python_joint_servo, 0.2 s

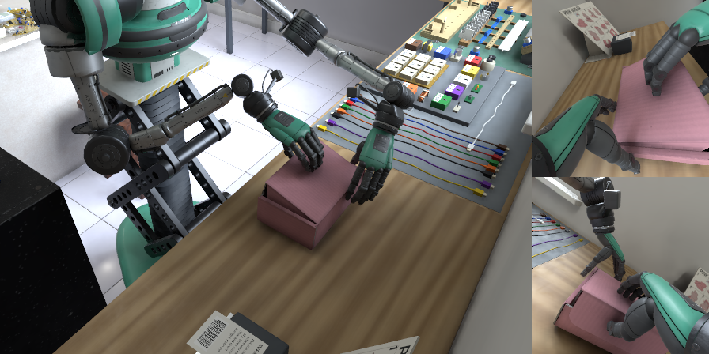R joints 17 11 -49 116 -21 -76 52, 453 29 871, 28 10 -95, 96 1 28, 55, tips 15 12 124, 21 82 126, 4 82 125, -12 82 121, -27 85 109. L joints 56 19 -45 54 81 -75 -43, 558 83 825, -29 -11 -95, -44 90 3, 96, tips 15 12 123, 20 -104 125, 4 -106 125, -13 -107 122, -28 -104 102. Torso joints 277. Base. Camera 846 -684 1535, -43 61 -67, 81 59 2
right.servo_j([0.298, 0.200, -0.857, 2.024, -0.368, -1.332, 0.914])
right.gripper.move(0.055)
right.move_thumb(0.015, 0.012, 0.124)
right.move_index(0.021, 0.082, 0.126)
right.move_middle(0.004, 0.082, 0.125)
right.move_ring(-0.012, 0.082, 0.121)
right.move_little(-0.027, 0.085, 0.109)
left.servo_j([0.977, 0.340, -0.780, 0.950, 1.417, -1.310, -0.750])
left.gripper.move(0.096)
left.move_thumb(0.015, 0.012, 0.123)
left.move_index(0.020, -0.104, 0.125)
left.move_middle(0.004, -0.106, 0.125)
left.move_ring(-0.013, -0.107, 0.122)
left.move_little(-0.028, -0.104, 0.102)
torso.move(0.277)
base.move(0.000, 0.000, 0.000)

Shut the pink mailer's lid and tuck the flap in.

right.servo_j([0.314, 0.208, -0.852, 2.038, -0.372, -1.311, 0.899])
right.gripper.move(0.039)
right.move_thumb(0.017, 0.041, 0.118)
right.move_middle(0.004, 0.080, 0.125)
left.servo_j([0.973, 0.338, -0.786, 0.951, 1.425, -1.332, -0.772])
left.gripper.move(0.087)
left.move_thumb(0.015, 0.011, 0.123)
left.move_index(0.028, -0.091, 0.128)
left.move_middle(0.004, -0.107, 0.125)
left.move_little(-0.028, -0.105, 0.103)
